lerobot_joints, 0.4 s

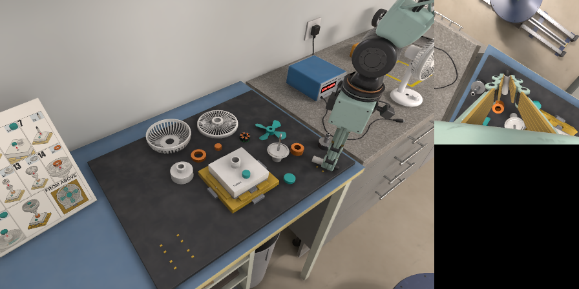R joints 69 30 129 1 18 -4, 247 -553 42, 2 -5 -100, 91 41 0, 17. Torso joints 53. Camera 850 -235 689, -40 -60 -69, -82 57 -2
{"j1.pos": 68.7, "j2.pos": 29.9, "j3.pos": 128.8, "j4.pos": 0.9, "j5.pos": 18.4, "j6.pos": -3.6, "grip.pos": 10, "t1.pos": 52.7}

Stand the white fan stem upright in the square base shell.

{"j1.pos": 71.1, "j2.pos": 28.7, "j3.pos": 123.5, "j4.pos": 14.2, "j5.pos": 28.8, "j6.pos": -12.0, "grip.pos": 5, "t1.pos": 52.8}
